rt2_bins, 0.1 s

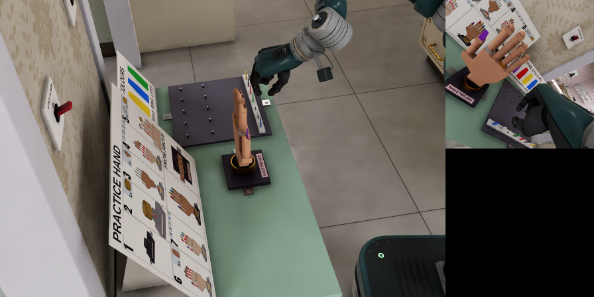R 501 -92 138, 17 -24 -96, 98 10 15, 4, tips 15 33 124, 15 61 126, 6 43 74, -10 41 66, -22 39 59. Base. Camera 527 902 905, 6 -72 -69, -100 -3 -6

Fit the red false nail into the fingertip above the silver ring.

0 132 112 121 135 129 126 243 128 128 128 128 128 128 128 128 128 128 128 128 128 128 128 128 128 128
